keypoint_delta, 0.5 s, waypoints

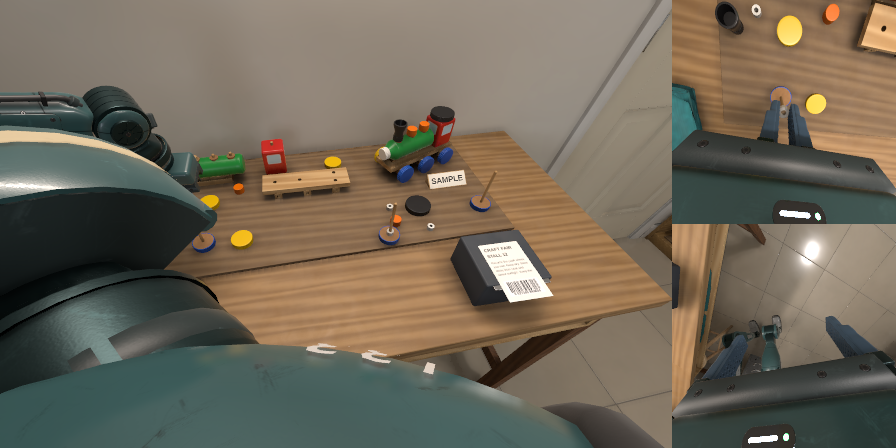R 461 316 22, 1 100 0, 77 -1 -64, 110. L -278 407 399, -1 98 21, 100 -1 9, 13. Base. Head 40 49. Camera 527, 0 75 66, 100 0 0

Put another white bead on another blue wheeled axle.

R500500500 L500549500487501500513501502 B500500500 E499500
